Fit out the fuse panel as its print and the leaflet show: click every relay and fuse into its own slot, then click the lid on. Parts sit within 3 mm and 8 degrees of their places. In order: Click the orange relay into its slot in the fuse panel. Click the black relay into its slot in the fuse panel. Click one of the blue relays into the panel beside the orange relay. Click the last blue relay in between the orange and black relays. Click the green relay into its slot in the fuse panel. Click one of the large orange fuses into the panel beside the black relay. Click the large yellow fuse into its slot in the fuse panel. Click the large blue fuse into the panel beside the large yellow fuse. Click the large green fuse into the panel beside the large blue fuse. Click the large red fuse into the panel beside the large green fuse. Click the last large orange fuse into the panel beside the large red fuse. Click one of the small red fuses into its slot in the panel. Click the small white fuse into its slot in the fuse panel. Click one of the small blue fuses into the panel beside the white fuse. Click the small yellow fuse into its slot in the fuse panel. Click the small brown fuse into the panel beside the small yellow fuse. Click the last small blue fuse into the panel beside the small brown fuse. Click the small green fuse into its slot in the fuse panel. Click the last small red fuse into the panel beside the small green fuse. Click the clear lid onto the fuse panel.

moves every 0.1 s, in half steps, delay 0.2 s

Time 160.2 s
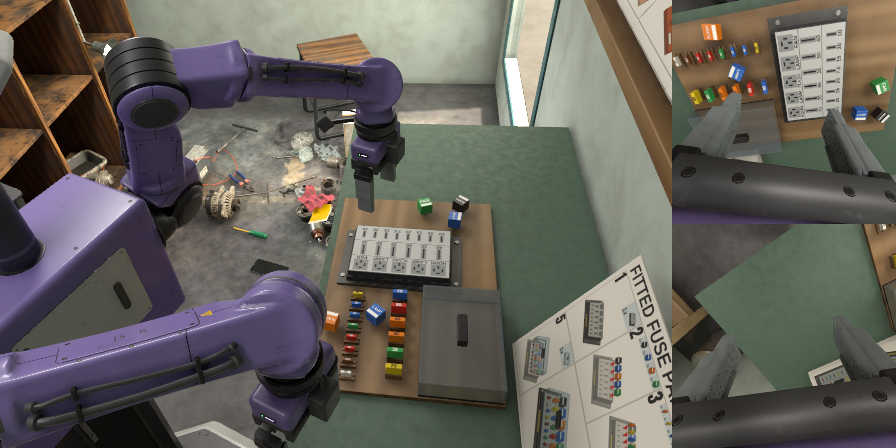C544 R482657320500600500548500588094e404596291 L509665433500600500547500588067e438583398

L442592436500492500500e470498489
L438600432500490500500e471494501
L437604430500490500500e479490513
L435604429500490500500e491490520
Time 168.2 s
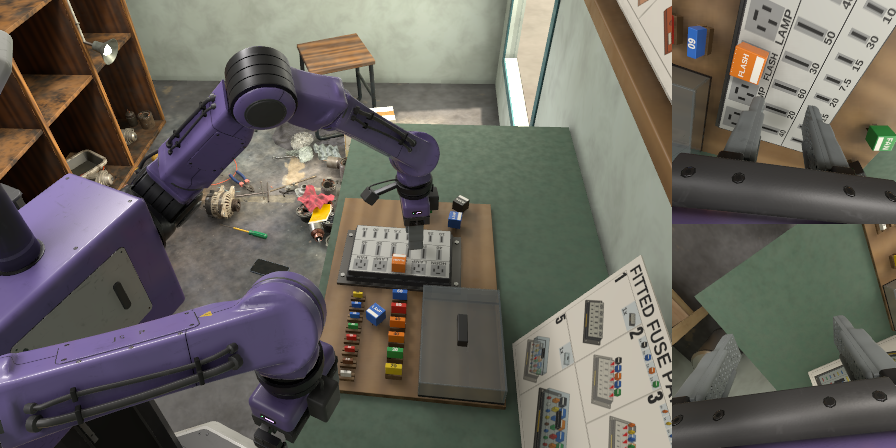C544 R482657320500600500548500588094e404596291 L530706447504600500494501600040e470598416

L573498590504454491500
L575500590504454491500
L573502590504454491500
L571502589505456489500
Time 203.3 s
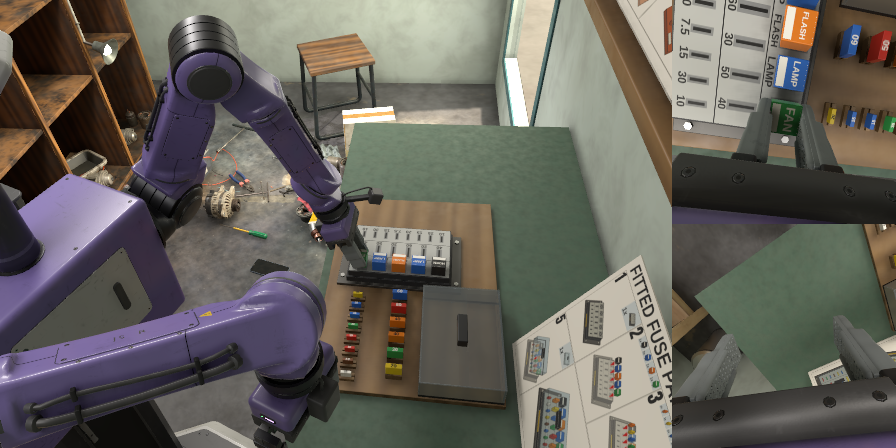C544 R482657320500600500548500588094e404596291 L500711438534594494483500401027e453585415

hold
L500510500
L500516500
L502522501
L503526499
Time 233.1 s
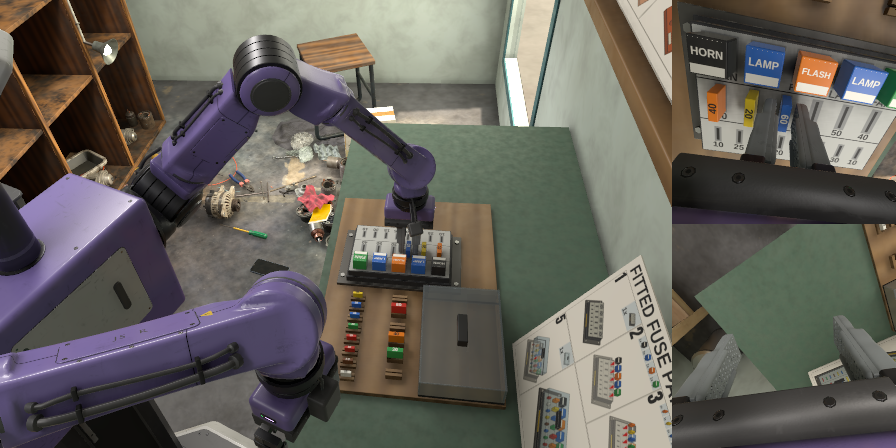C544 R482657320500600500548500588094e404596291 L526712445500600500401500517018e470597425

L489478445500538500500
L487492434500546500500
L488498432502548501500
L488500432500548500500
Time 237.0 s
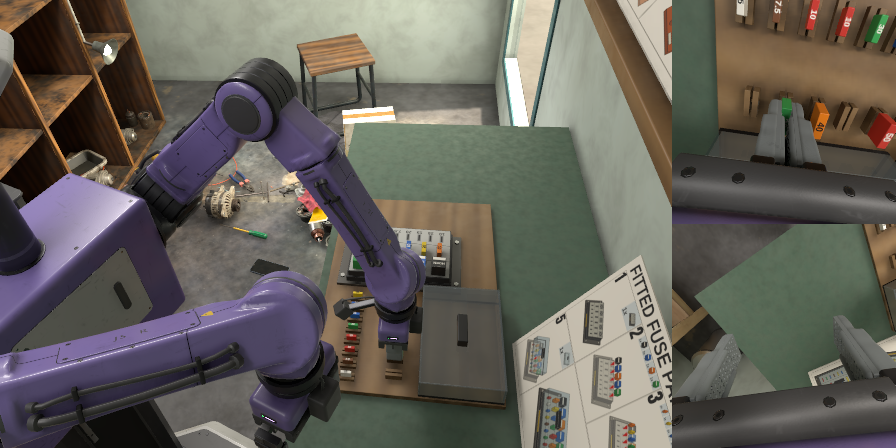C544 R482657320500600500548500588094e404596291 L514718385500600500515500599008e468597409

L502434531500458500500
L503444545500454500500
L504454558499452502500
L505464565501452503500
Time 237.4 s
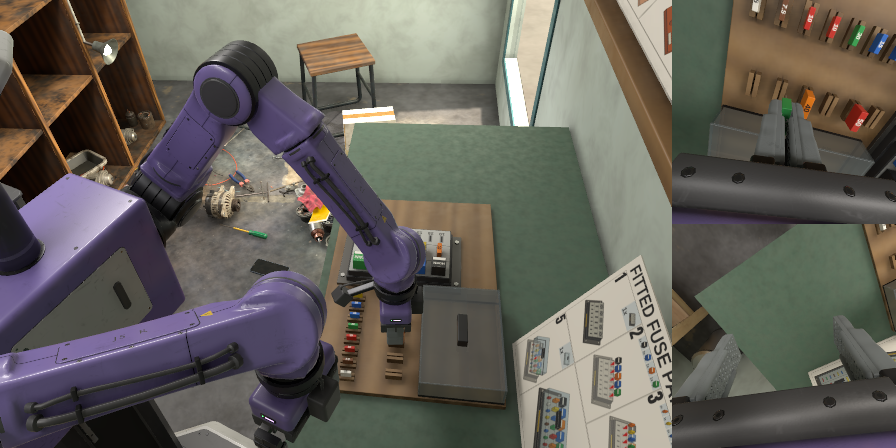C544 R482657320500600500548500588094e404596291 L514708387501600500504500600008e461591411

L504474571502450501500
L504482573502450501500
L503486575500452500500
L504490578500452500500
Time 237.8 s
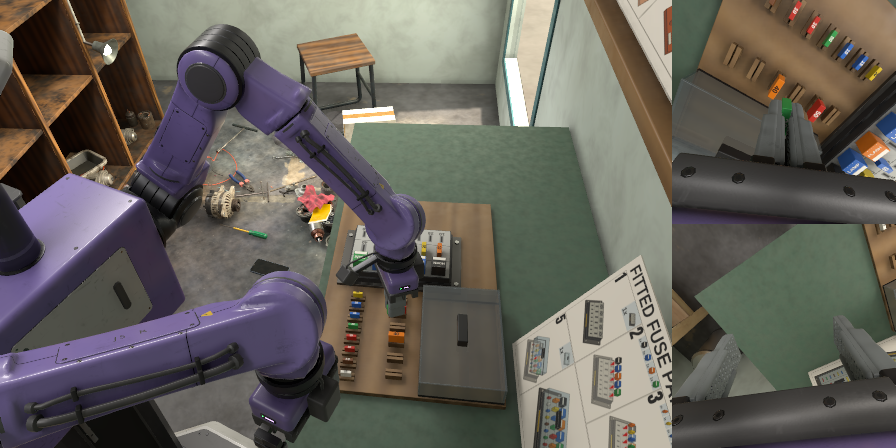C544 R482657320500600500548500588094e404596291 L515700398500600500473500596008e457587415

L504494578500452500500
L504498578502452501500
L505500576502452501500
L505500576502452501500
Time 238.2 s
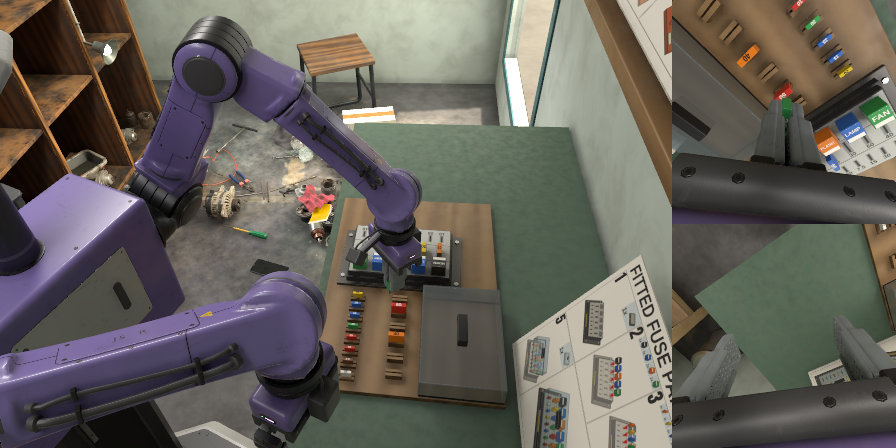C544 R482657320500600500548500588094e404596291 L515698411500600500446500584008e455586418

L505500576501452498500
L505500576501452498500
L504500578500452500500
L504502578500452500500
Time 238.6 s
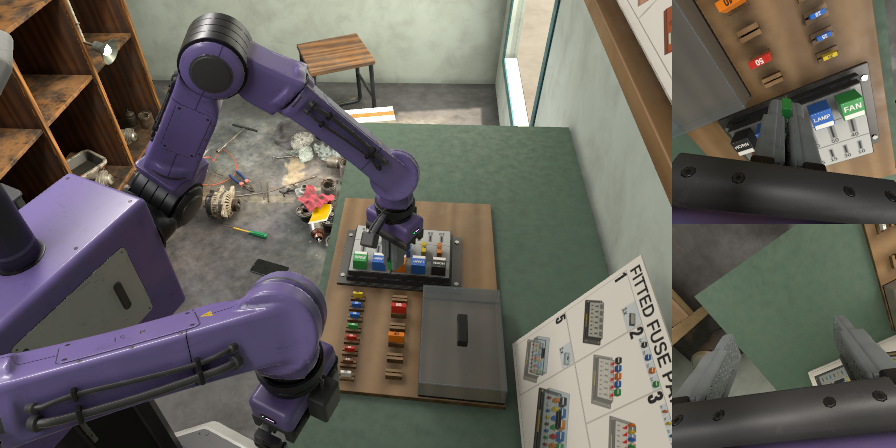C544 R482657320500600500548500588094e404596291 L516698422500600500427500569008e455586420

L505508576502452501500
L504516571502452501500
L505530561502454501500
L502544546501458498500
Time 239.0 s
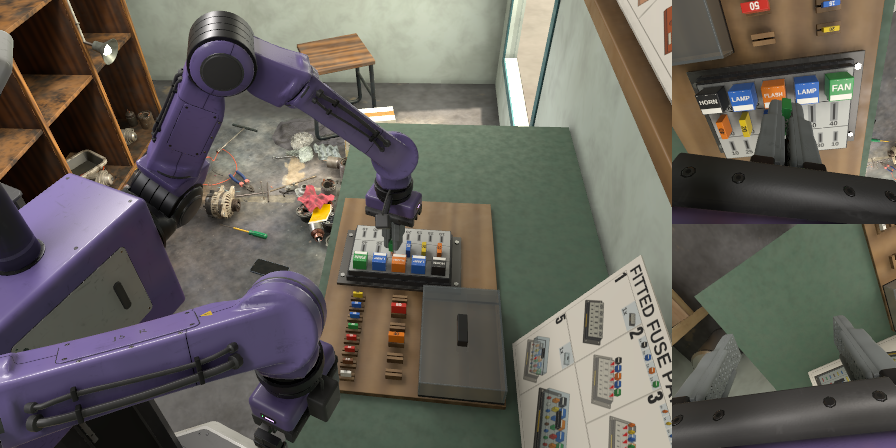C544 R482657320500600500548500588094e404596291 L517699435500600499411500546008e457587423

L501550529501470498500
L501548513
L500536504
L500522500
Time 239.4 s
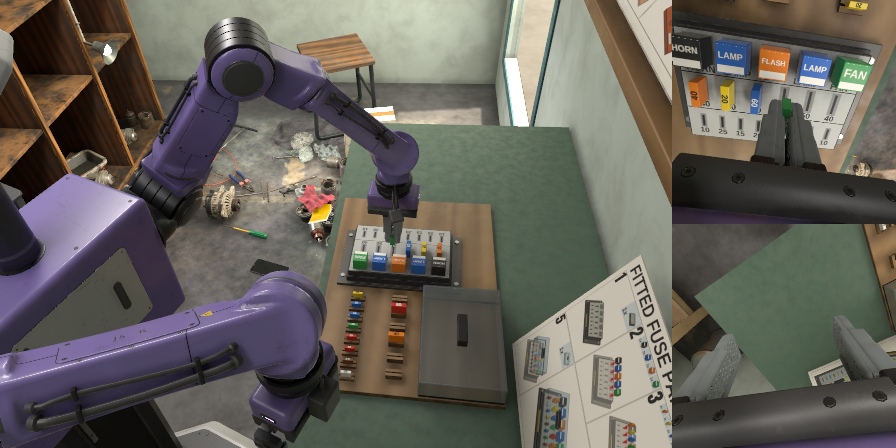C544 R482657320500600500548500588094e404596291 L518705445500600500402500519008e463590424

L498514499
L498512499
L500512500
L500514500
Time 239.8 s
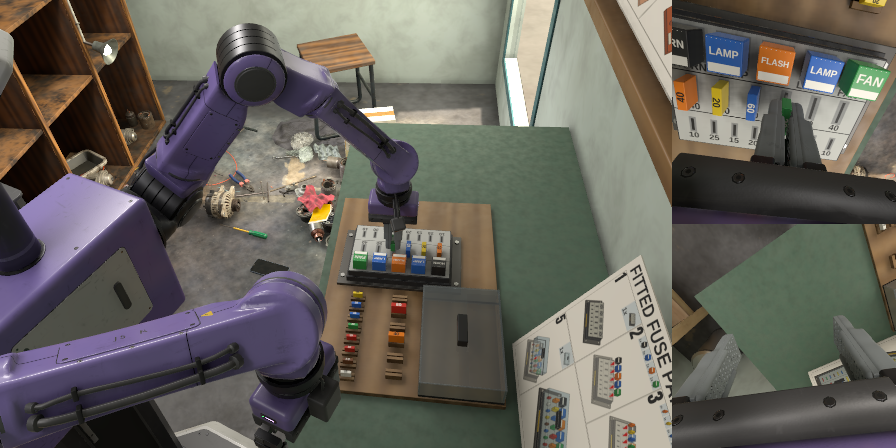C544 R482657320500600500548500588094e404596291 L518710446500600500401500516008e465593425

hold
hold
L500508500
hold
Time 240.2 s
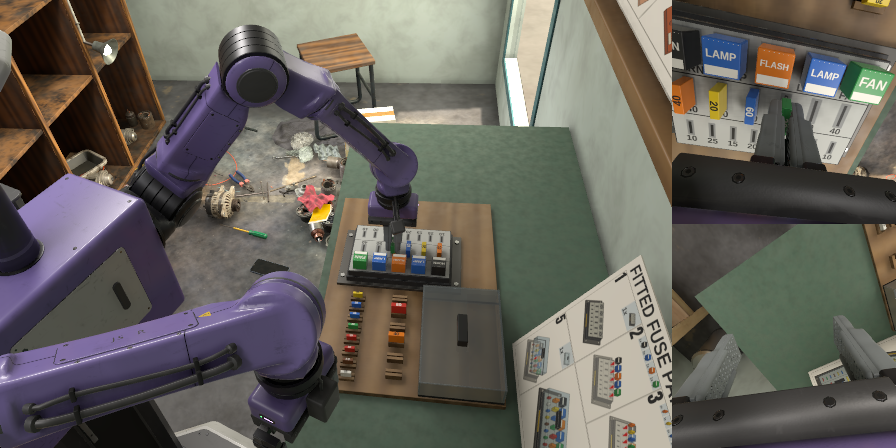C544 R482657320500600500548500588094e404596291 L518711446500600500401500517008e466594425

hold
L500510500
L500516500
L500524500
L500528500
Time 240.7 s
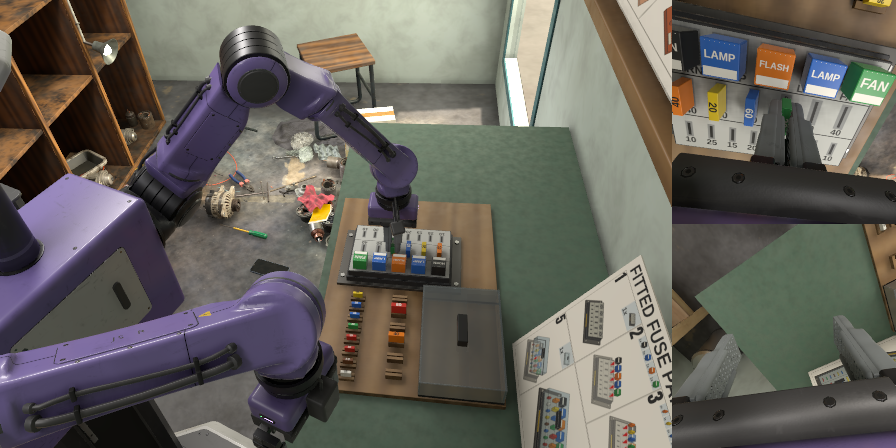C544 R482657320500600500548500588094e404596291 L518712446500600500401500517008e467594425

L500528500
hold
hold
hold
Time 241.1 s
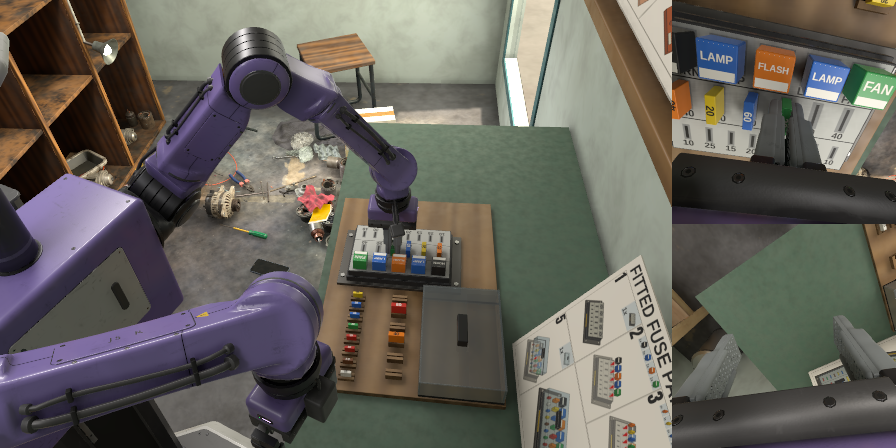C544 R482657320500600500548500588094e404596291 L518714446501600500401501517008e468595426

L499508502
L499500502
L499496502
hold
hold
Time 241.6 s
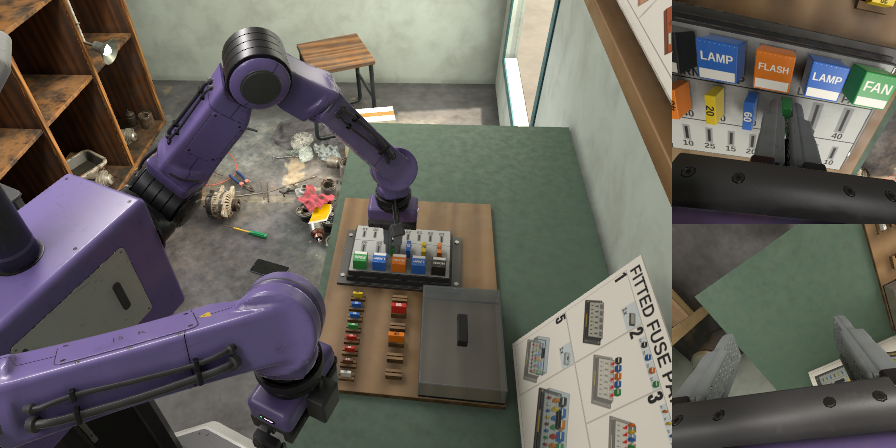C544 R482657320500600500548500588094e404596291 L518714446500600500401500517008e467595426

hold
L500496500500500500510
hold
hold
hold
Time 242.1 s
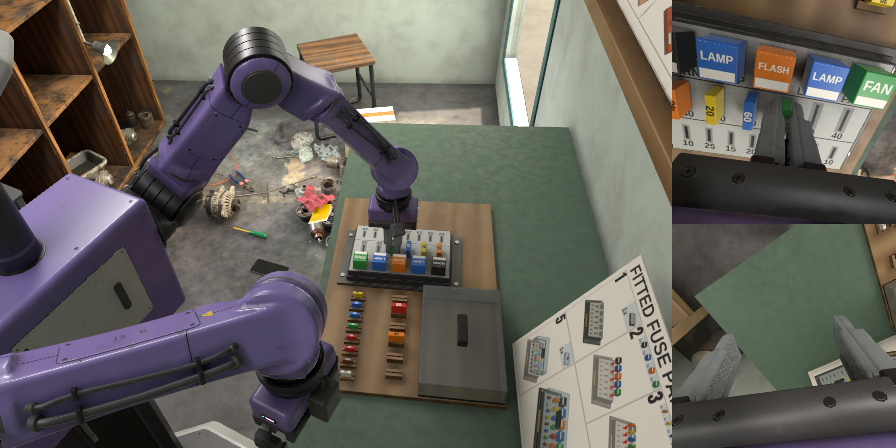C544 R482657320500600500548500588094e404596291 L518713446500600500401500517008e467594426

L500488500
L500468500500502500500
L499458493500512500500
L498462480500526500500e474480500
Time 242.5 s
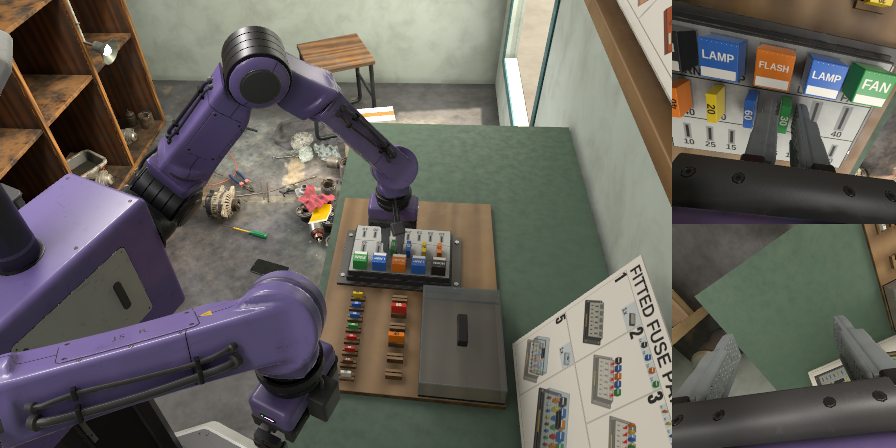C544 R482657320500600500548500588094e404596291 L518713446500600500401500517018e467594426

L499478467500538500500e480486502
L499490461500546500500e486490503
L500498459500548500500e491494501
L501498457500548500500e494496499
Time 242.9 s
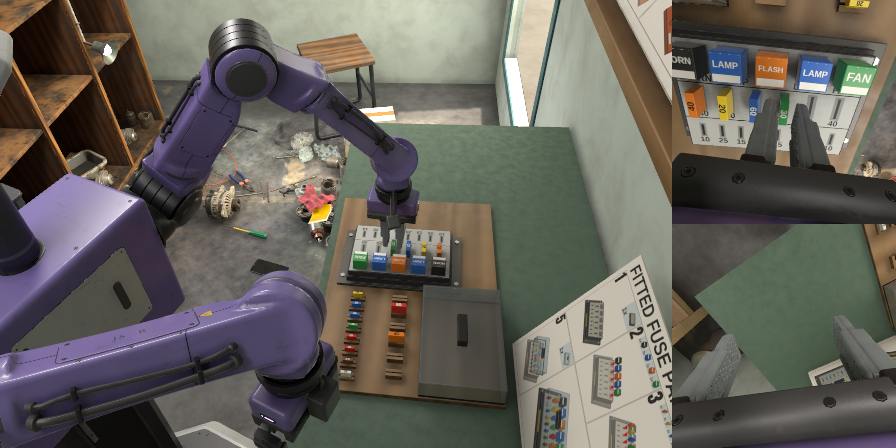C544 R482657320500600500548500588094e404596291 L517707443500600500404500528018e463591425

L501500457500548500500e496496500
L499500456500548500500e497498501
L499500456500548500500
L499500456500548500500
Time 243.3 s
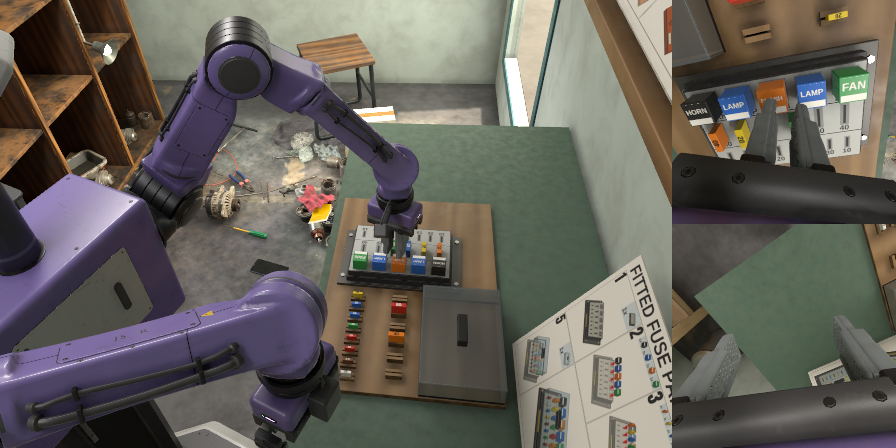C544 R482657320500600500548500588094e404596291 L518706436500600500416500554018e461590425

L501500457500548500500
L501500457500548500500
L501500457500548500500
L499502456500548500500
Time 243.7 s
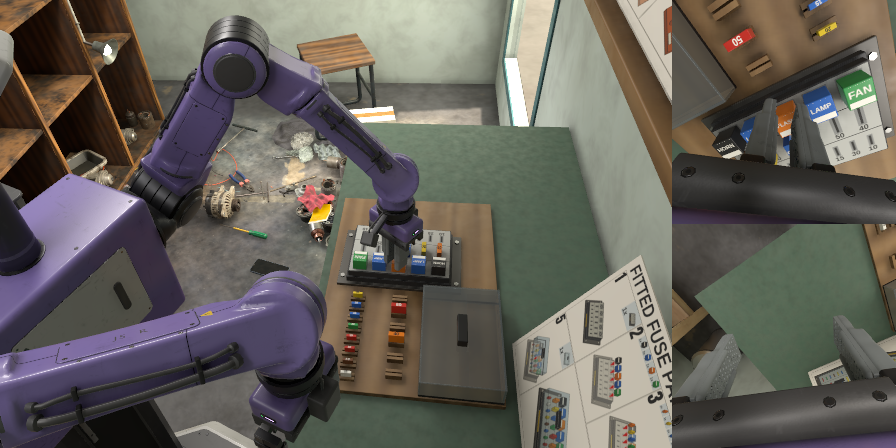C544 R482657320500600500548500588094e404596291 L518706429500600500434500575018e461589425

L499504456500548500500
L498506458500548500500
L500510459499548502500
L500512459499548502500
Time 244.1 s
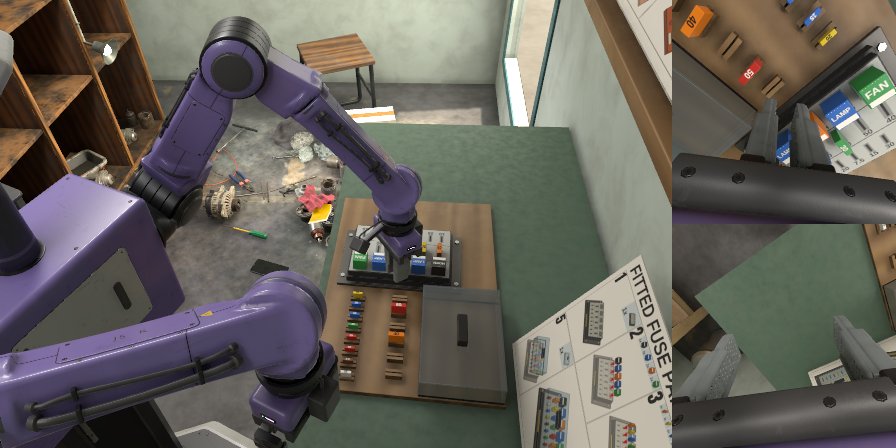C544 R482657320500600500548500588094e404596291 L518706422500600500455500589018e461589425

L501518461500548500500
L500524465500548500500
L499530471498546499500
L500536480498544499500
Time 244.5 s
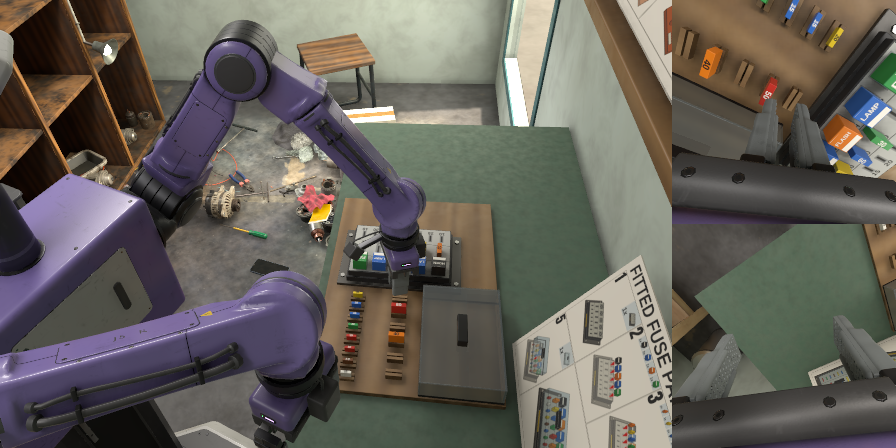C544 R482657320500600500548500588094e404596291 L518709415500600500485500599018e463591425

L500542489498534499500
L500544496500522500500
L499538497
hold
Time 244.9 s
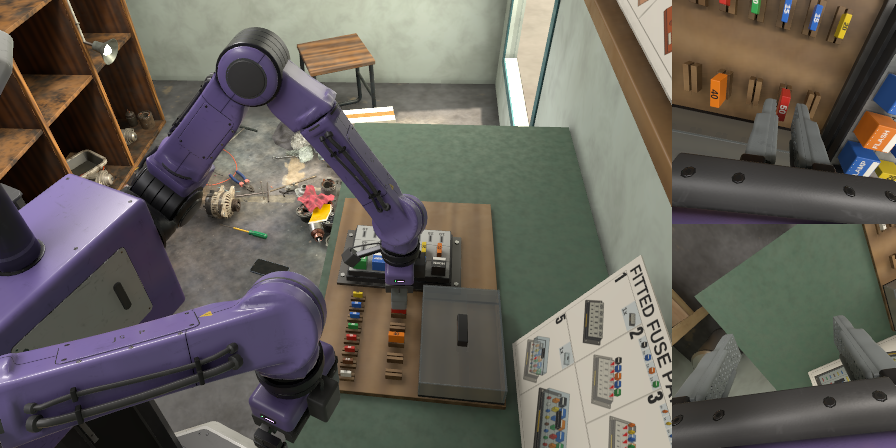C544 R482657320500600500548500588094e404596291 L518714411500600500511500599018e467594426

hold
hold
L499500502
hold
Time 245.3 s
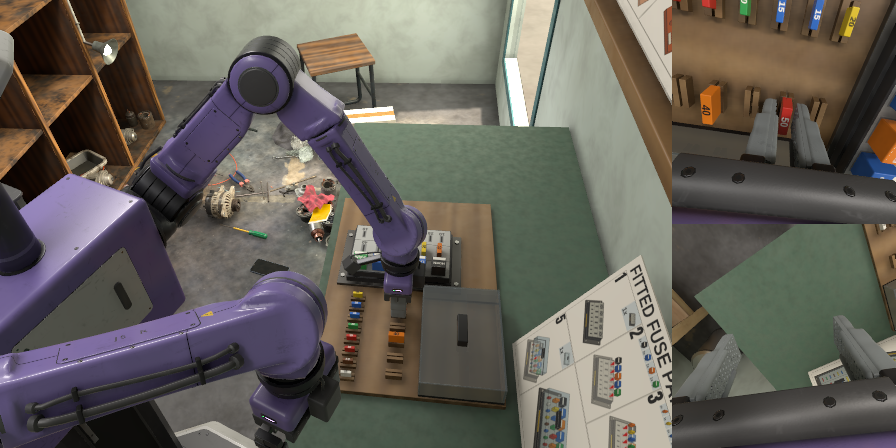C544 R482657320500600500548500588094e404596291 L518719410500600500515500599018e470597425

L500500500500500500482
L500500500
hold
hold
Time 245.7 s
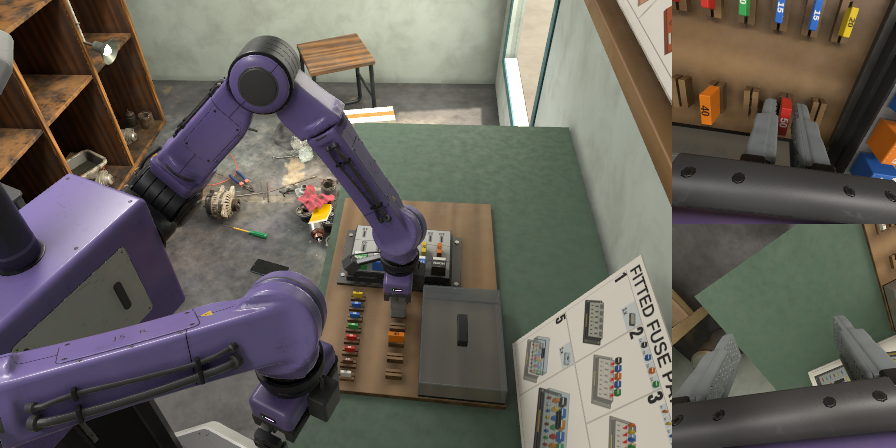C544 R482657320500600500548500588094e404596291 L518719411500600500515500599018e470597425

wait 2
L500494500
L500474500500498500500
L500452500500494500500
L499440502500482500500
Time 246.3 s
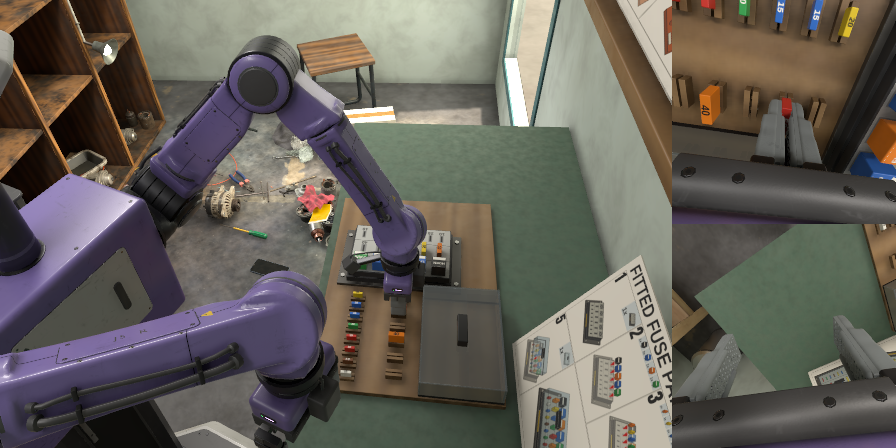C544 R482657320500600500548500588094e404596291 L518719411500600500515500599008e470597425

L498440506500468500500
L496444514500456500500
L496448520500450500500e465474500
L495454528500450500500
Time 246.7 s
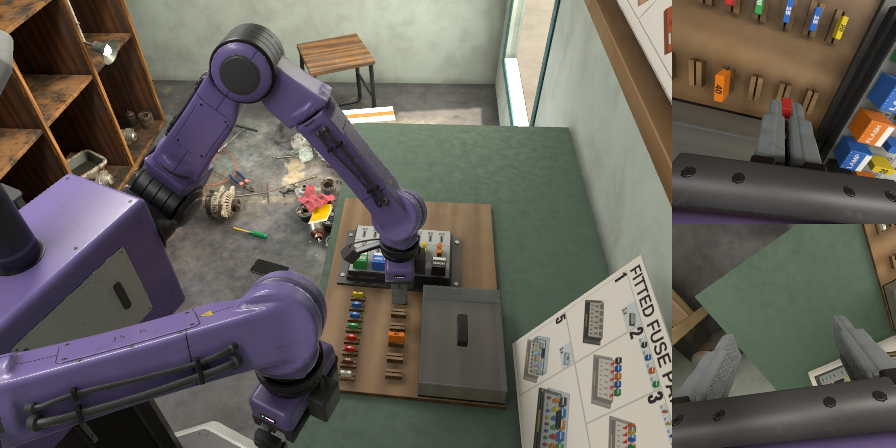C544 R482657320500600500548500588094e404596291 L518711411500600500506500600008e464592425

L491460535500450500500
L490468544499450502500
L488476549499450502500
L488482554502450501500
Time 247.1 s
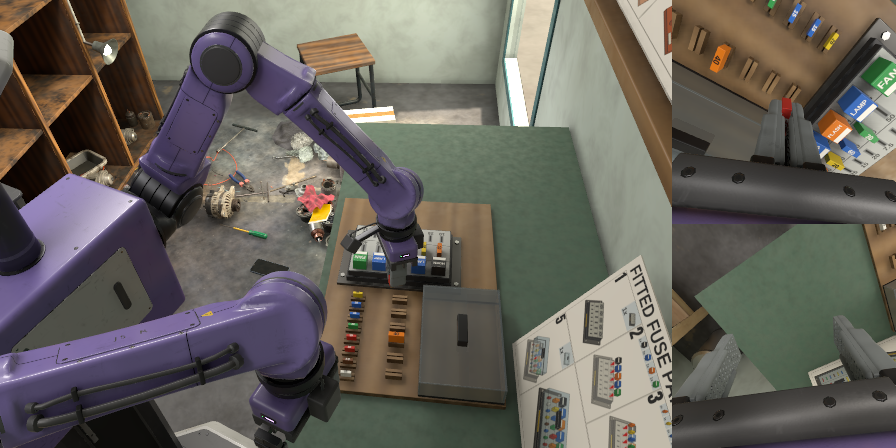C544 R482657320500600500548500588094e404596291 L517702416501600500474500597008e458588425

L488488554502450501500
L487492555502450501500
L487496555500450500500
L487500555500450500500
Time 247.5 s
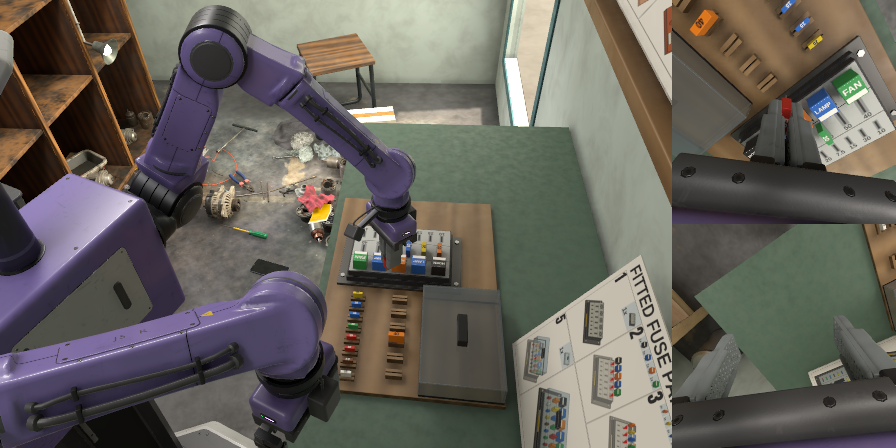C544 R482657320500600500548500588094e404596291 L515699425500600500447500585008e455585426

L489502556500450500500
L487506555500450500500
L487510555502450501500
L488514554502450501500
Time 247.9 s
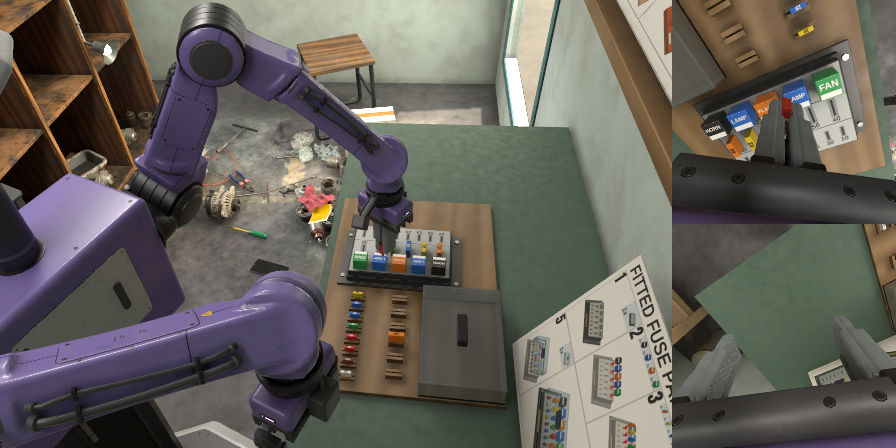C544 R482657320500600500548500588094e404596291 L513699434500600500425500566008e453585426

L490520550502450501500
L490528544500450500500
L491538537501452498500
L494542525501460498500
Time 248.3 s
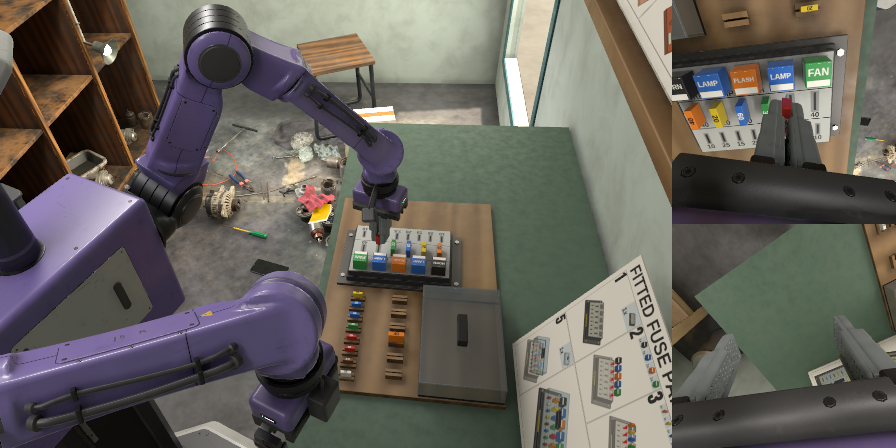C544 R482657320500600500548500588094e404596291 L511701443500600500409500541008e455586426

L496542514500470500500
L498532504500482500500
L499522502
L500514500
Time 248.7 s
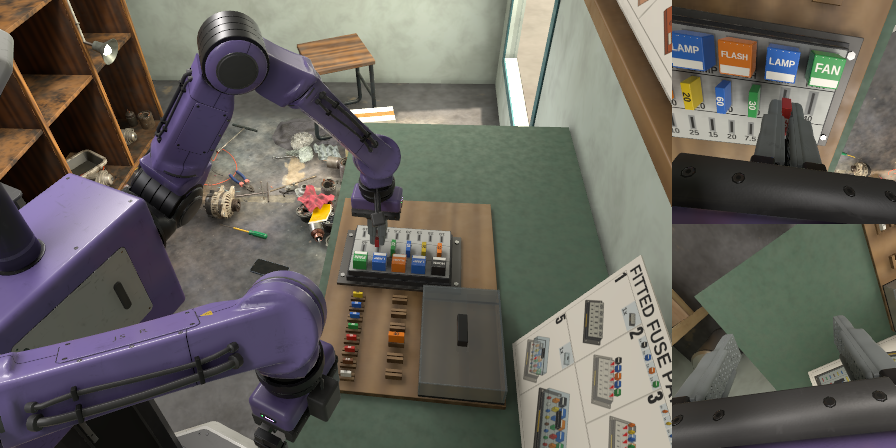C544 R482657320500600500548500588094e404596291 L510708447500600500402500519008e460588426

L500512500
L500514500
L500514500
L500512500
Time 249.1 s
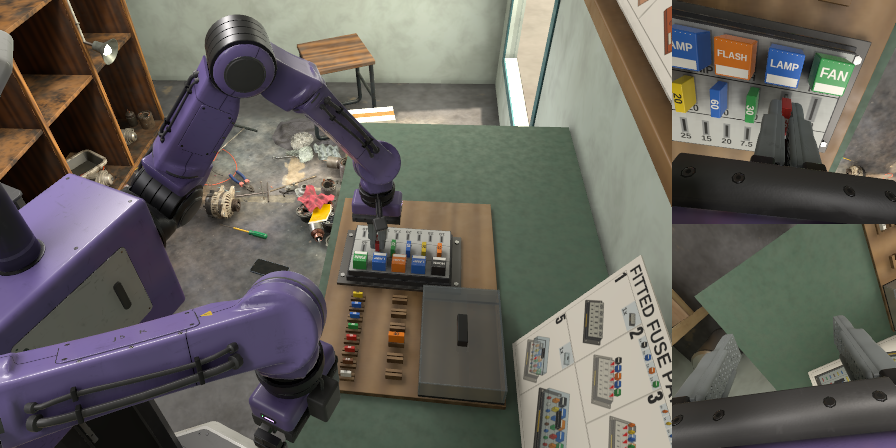C544 R482657320500600500548500588094e404596291 L510711447500600500401500517008e462590427

hold
hold
hold
L500512500
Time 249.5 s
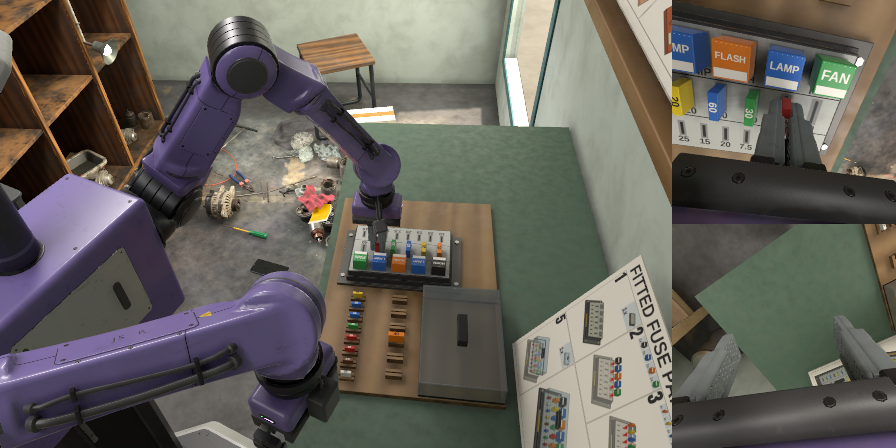C544 R482657320500600500548500588094e404596291 L510712447500600500401500517008e463591427

L500518500
L500524500
L500528500
L500526500
hold
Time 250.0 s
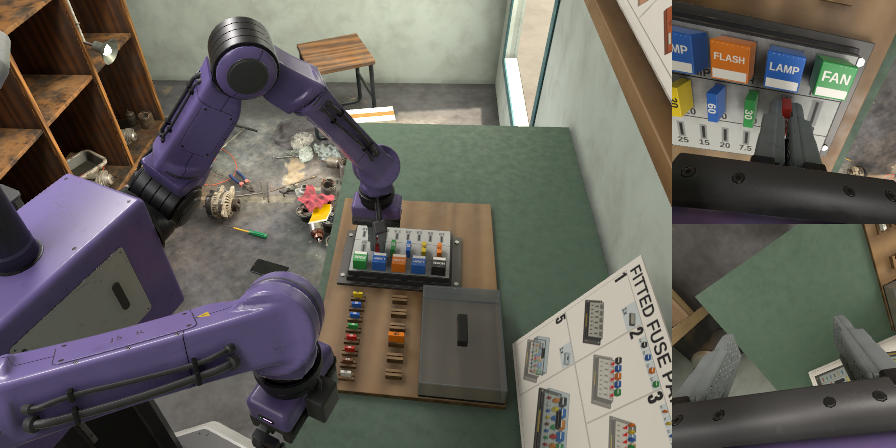C544 R482657320500600500548500588094e404596291 L510713447500600500401500517008e463591427

hold
hold
L499510502
L499500502
L499496502
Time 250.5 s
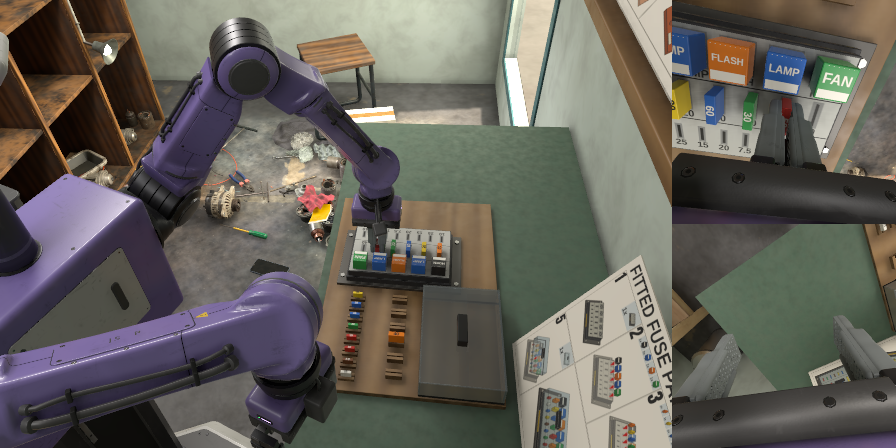C544 R482657320500600500548500588094e404596291 L510714447501600500401501517008e464592428

hold
hold
hold
hold
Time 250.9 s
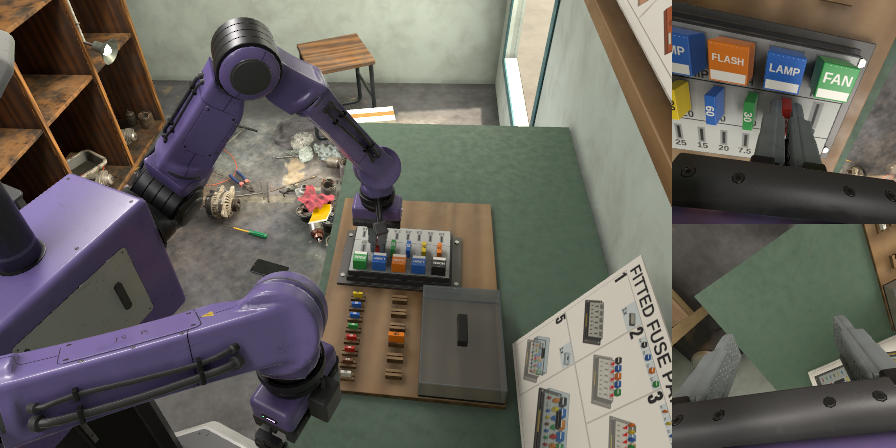C544 R482657320500600500548500588094e404596291 L510714447500600500401500517008e463591427

hold
L500496500500500500510
hold
hold
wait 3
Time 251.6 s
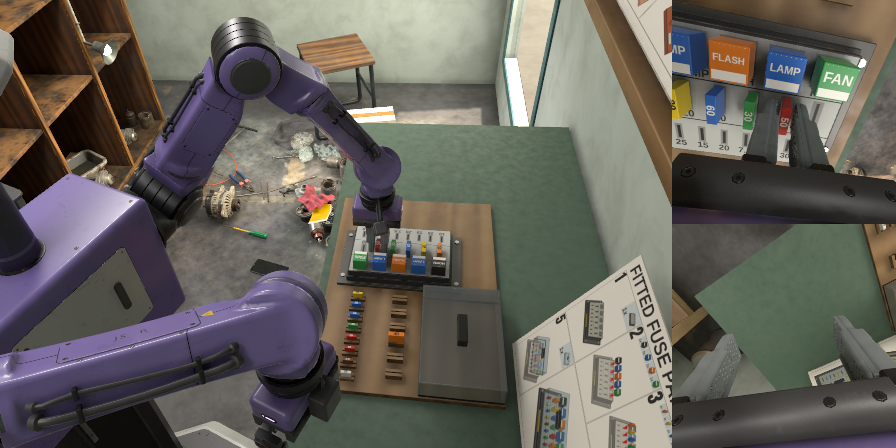C544 R482657320500600500548500588094e404596291 L510713447500600500401500517018e463591427

L498490499
L500468500
L500456489500510500500
L502460470500526500500
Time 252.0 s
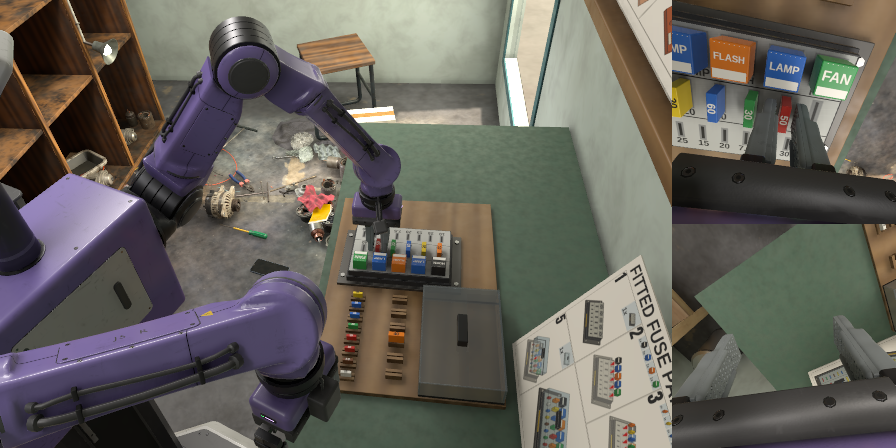C544 R482657320500600500548500588094e404596291 L510712447500600500401500517018e463591427

L503476451500540500500
L505490441500546500500
L507498438500548500500
L507500438500548500500
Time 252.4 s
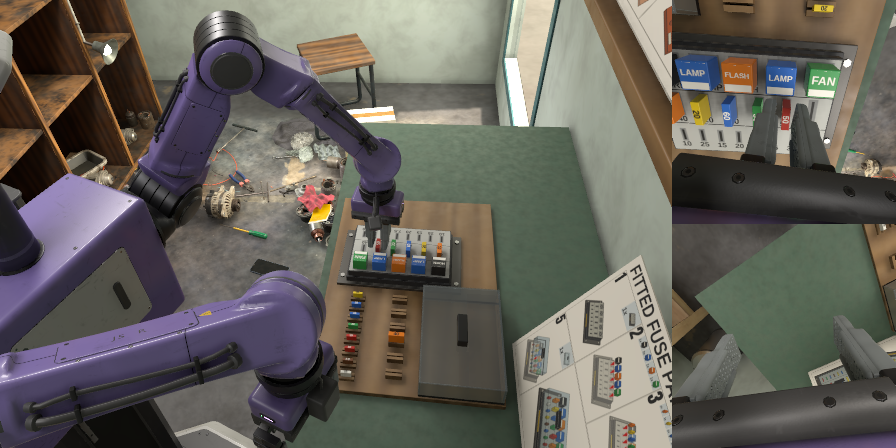C544 R482657320500600500548500588094e404596291 L510706442500600500405500532018e459588425

L507500438500548500500
L505500437500548500500
L505500437500548500500
L507500438500548500500
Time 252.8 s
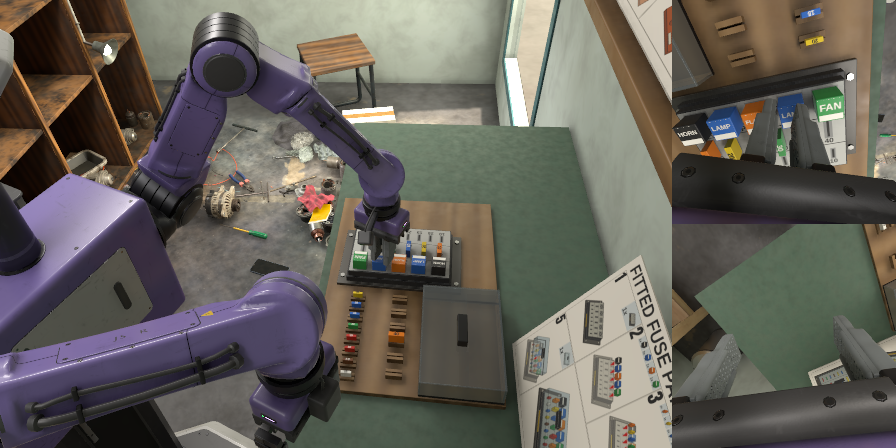C544 R482657320500600500548500588094e404596291 L511706432500600500418500557018e458587423

L507500438500548500500e503502499
L507500438499548502500e504502500
L505500437497548501500
L505500437498548499500
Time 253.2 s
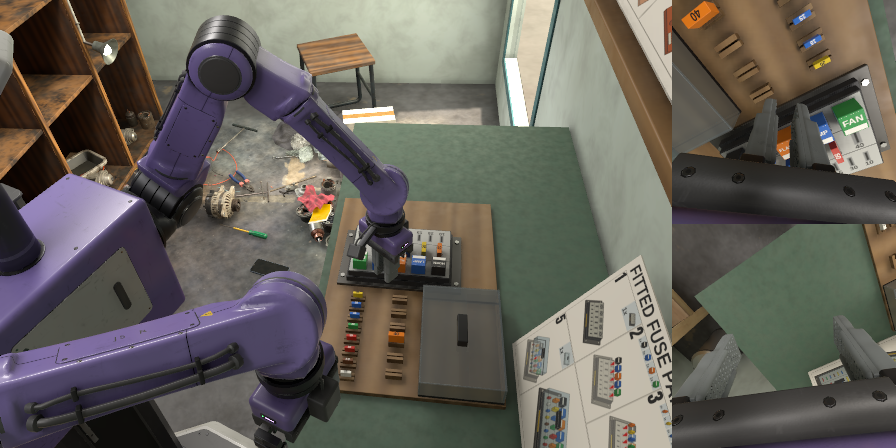C544 R482657320500600500548500588094e404596291 L512706421500600501437499578018e458587421

L505500437498548499500
L508502436500548500500
L507504438500548500500
L507508438500548500500
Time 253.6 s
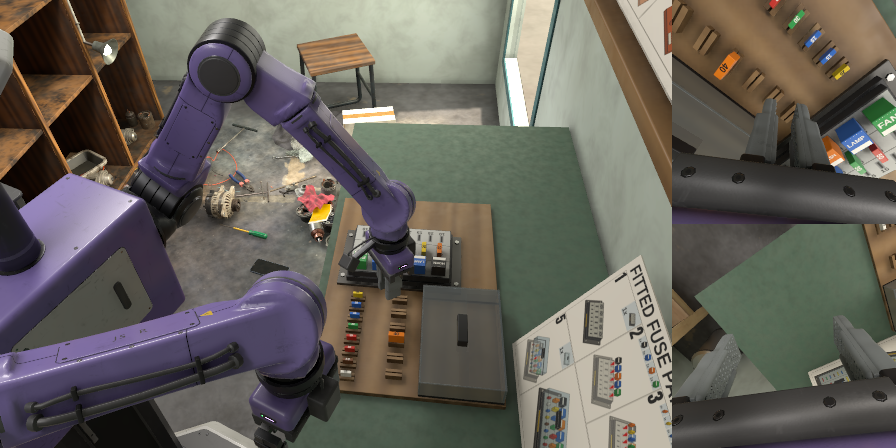C544 R482657320500600500548500588094e404596291 L513706411500600500461500592018e459588420

L506514440500548500500
L505520441500548500500
L503532451500546500500
L503544462498544499500
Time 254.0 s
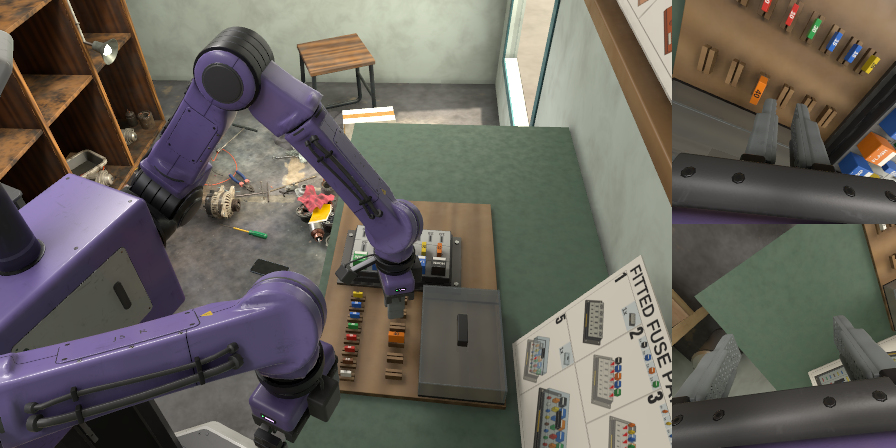C544 R482657320500600500548500588094e404596291 L515707401500600501485500599018e461590417

L501550477497534501500
L500550489498522499500
L500540496
hold
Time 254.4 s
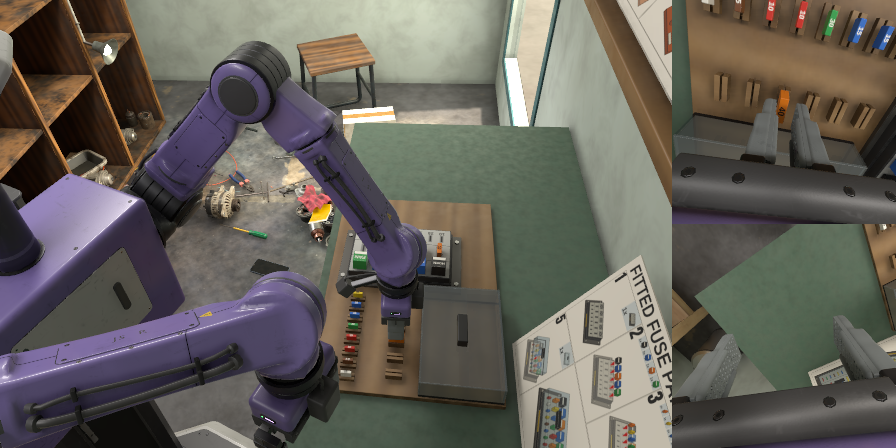C544 R482657320500600500548500588094e404596291 L515715394500600500512500599018e466594416

L500510500500500500500
hold
hold
hold
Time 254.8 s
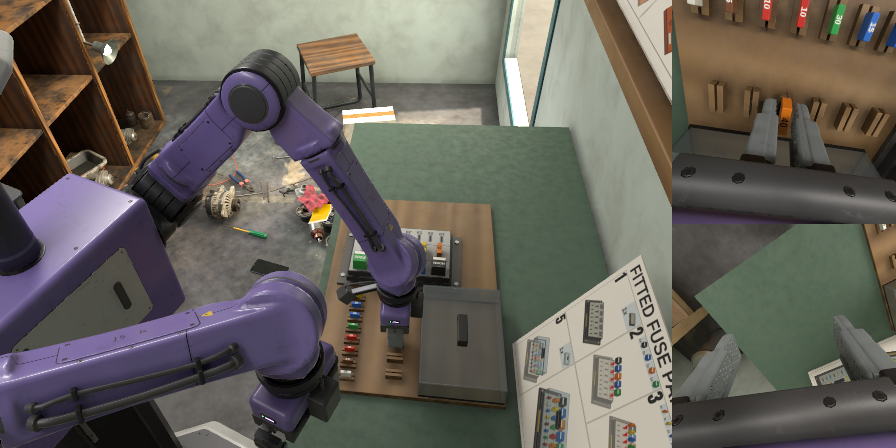C544 R482657320500600500548500588094e404596291 L515719394500600500515500599018e469597415

L500500500500500500482
hold
hold
hold
hold
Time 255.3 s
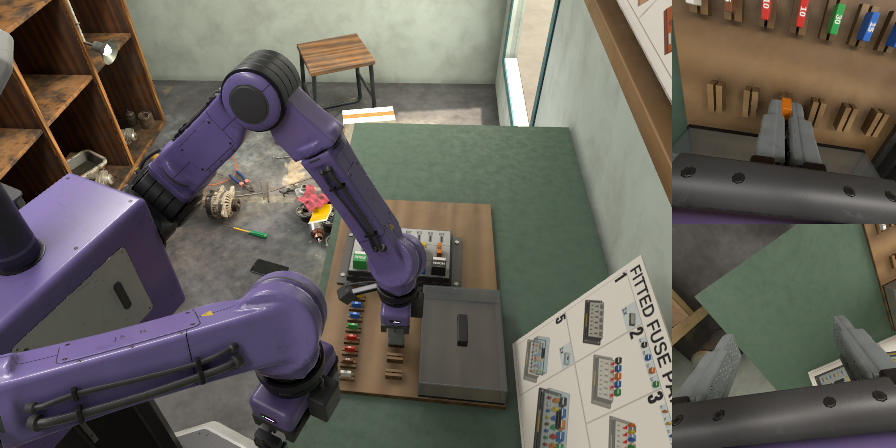C544 R482657320500600500548500588094e404596291 L515719394500600500515500599008e469597415

L500498500
L500486500
L500464500
L498444504500490500500
L496432509500476500500
L494432519500462500500
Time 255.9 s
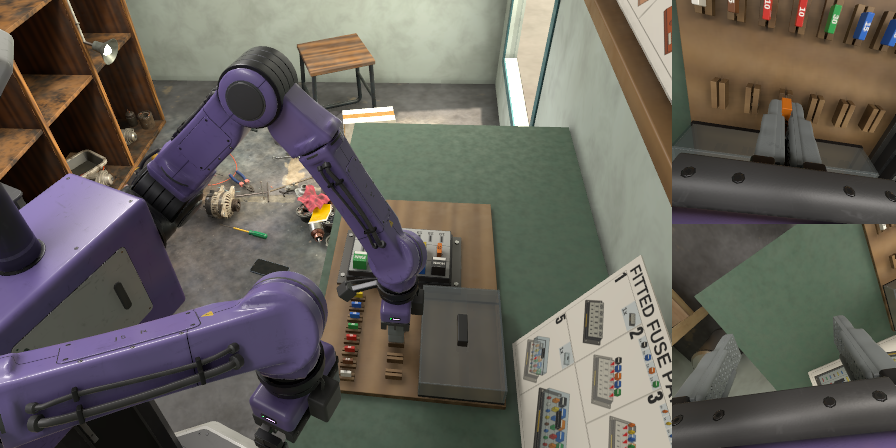C544 R482657320500600500548500588094e404596291 L515716394500600500515500599008e468596415

L491438531500454500500
L489450545500452500500
L488460554500452500500
L485470561501452503500
